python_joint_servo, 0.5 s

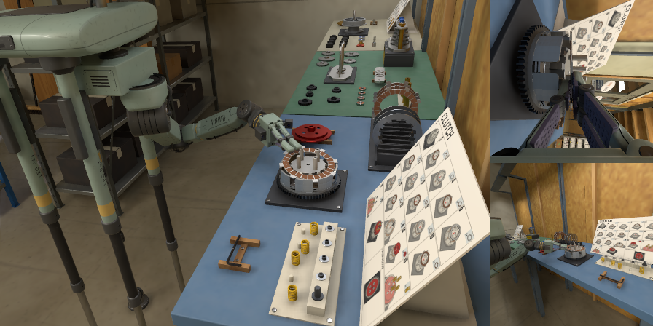R joints -115 54 90 137 72 44 -51, 635 48 91, 70 -70 -14, 10 -10 99, 2. Torso joints 618. Base. Camera 834 -919 605, -29 82 -49, 95 29 -8
arm.servo_j([-2.004, 0.938, 1.563, 2.388, 1.265, 0.773, -0.884])
arm.gripper.move(0.002)
torso.move(0.618)
base.move(0.000, 0.000, 0.000)

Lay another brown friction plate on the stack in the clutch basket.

arm.servo_j([-2.004, 0.942, 1.556, 2.391, 1.261, 0.774, -0.890])
arm.gripper.move(0.017)
